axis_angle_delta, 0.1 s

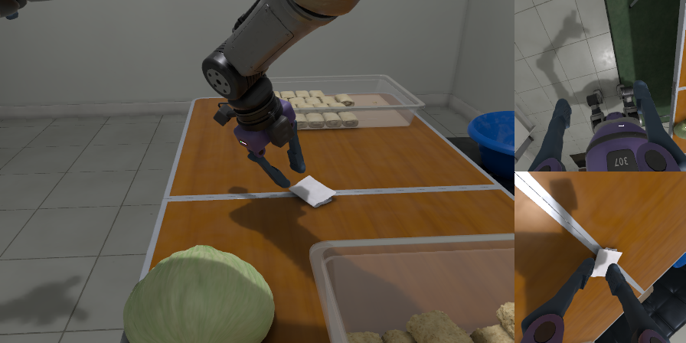R 279 -565 55, 25 -38 -89, 49 -74 46, 20. L 524 -9 286, 0 0 -100, 0 -100 0, 100. Camera -367 -487 370, 90 -4 -44, -5 -100 -2

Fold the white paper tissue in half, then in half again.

right position: -0.2 0.0 0.8; rotation: 0.85 0.52 0.00 8.1
left position: 0.0 0.0 0.0
